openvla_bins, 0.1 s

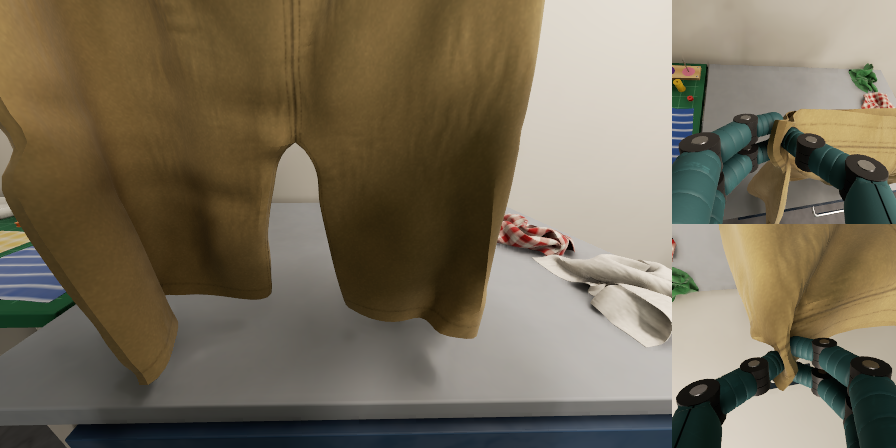R 107 -320 94, -22 30 93, -97 -6 -22, 0, tips 0 -7 142, 12 10 145, -12 10 145. L -194 -322 98, 21 31 93, 98 -8 -20, 0, tips 0 5 142, 12 -9 145, -12 -8 145. Base. Head 0 23. Camera 1002, 0 -92 -39

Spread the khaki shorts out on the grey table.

129 130 125 128 118 132 0 128 128 128 128 128 128 128 128 128 127 130 125 128 138 125 0 128 128 128 128 128 128 128 128 128 128 128 128 128 128
